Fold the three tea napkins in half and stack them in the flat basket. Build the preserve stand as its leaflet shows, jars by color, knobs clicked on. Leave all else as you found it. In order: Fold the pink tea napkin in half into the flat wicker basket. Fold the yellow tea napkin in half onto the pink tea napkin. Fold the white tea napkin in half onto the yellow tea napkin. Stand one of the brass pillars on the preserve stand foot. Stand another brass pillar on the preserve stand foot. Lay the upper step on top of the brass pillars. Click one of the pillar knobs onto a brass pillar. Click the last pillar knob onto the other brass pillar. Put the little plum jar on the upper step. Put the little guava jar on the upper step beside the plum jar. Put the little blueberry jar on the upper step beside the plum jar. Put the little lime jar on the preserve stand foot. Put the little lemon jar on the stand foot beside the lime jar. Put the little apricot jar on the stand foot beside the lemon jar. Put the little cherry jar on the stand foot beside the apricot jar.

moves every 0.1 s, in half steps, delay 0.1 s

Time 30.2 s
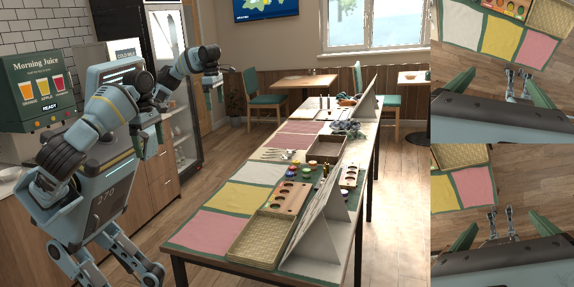C519 R441584511501600500458501409110e394567463 L496577608501600500458500409110e445550660

B522534499
B521532500
B520529500
B517526500
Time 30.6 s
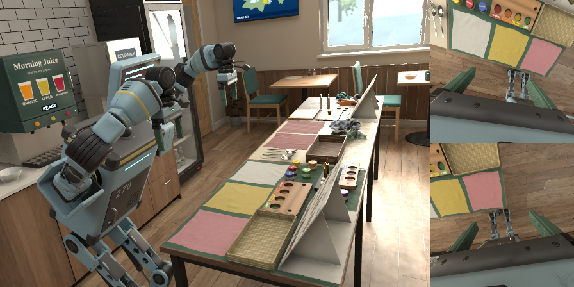C519 R456584520500600500458500409110e408567472 L511577617501600500458500409110e460550669

B514521500
B510516500
B506510500
hold
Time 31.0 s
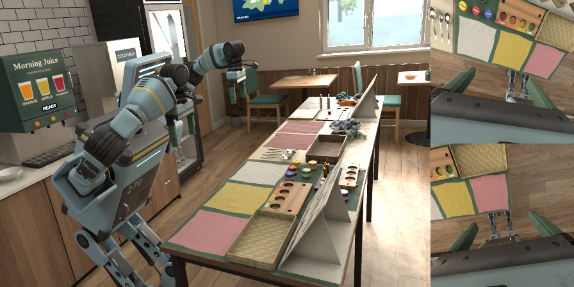C519 R464584525500600500458500409110e416567477 L519578622500600500458500409110e468550674

hold
hold
hold
hold
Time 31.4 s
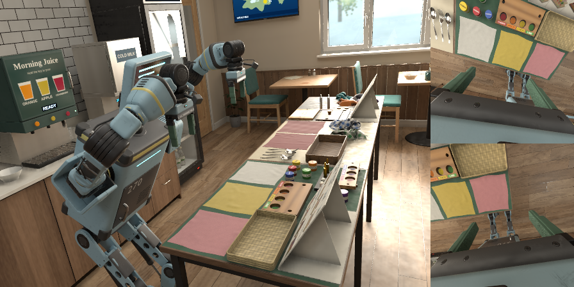C519 R463584525501600500458501409110e415567477 L518577622501600500458500409110e467550674

hold
hold
hold
hold
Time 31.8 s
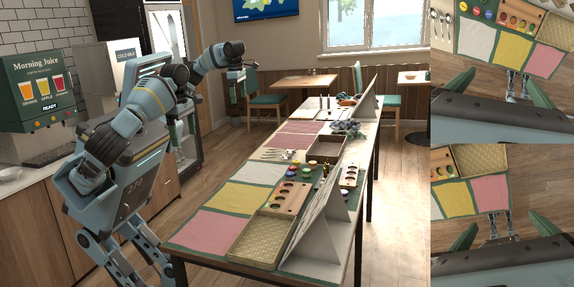C519 R464584525501600500458501409110e416567477 L518577622501600500458500409110e467550674

R501502504502500499500
R501504510504500501500
R500506515508500499500
R500506521513500500500e499502496
